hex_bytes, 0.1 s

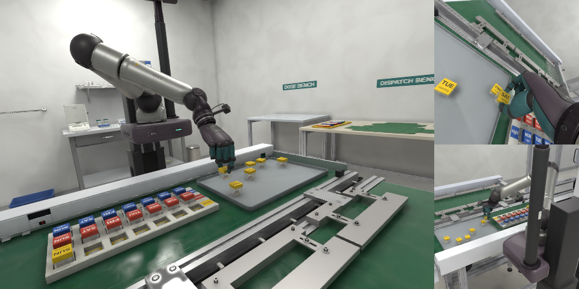R 6 204 628, 0 100 0, 56 0 -83, 13, tips 15 28 124, 16 68 125, 7 45 63, -10 42 56, -22 42 51. Base. Camera 286, -2 21 98, 100 8 0

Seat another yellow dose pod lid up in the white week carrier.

6B7830804800800800FFF800800800800800800800800800800800800800800800800800800
